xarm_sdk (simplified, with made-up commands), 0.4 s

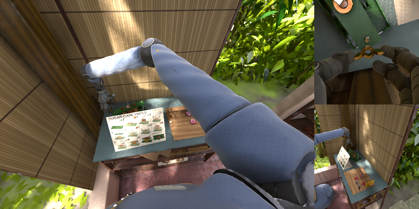R 822 245 195, -1 0 -100, -94 35 0, 33, tips 0 -29 176, 15 32 178, -15 22 178. Base. Head -13 46. Camera 138 -19 869, 68 -15 -72, -22 -98 0
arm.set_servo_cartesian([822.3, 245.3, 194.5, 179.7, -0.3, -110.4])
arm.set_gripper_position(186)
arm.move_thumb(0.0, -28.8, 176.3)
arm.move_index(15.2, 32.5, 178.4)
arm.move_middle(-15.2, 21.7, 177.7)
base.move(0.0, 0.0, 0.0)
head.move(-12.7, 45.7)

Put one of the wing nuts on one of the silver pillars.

arm.set_servo_cartesian([823.1, 248.4, 190.6, 179.8, -0.3, -110.4])
arm.set_gripper_position(101)
arm.move_thumb(0.0, -24.9, 175.4)
arm.move_index(15.2, 27.1, 177.3)
arm.move_middle(-15.2, 20.9, 177.7)
base.move(-0.1, 0.0, 0.0)
head.move(-12.6, 45.7)
